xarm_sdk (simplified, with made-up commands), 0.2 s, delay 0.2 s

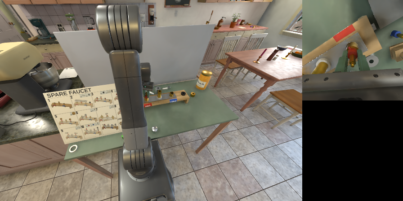R 476 -119 127, 0 -1 -100, 45 89 0, 21. Base. Head -14 46. Camera -91 -19 662, 68 -16 -72, -24 -97 0
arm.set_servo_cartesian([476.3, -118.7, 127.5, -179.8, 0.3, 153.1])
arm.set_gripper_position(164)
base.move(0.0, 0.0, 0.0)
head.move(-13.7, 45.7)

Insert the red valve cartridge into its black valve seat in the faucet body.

arm.set_servo_cartesian([475.4, -118.6, 118.0, -179.8, 0.2, 153.1])
arm.set_gripper_position(0)
base.move(-0.1, 0.0, 0.0)
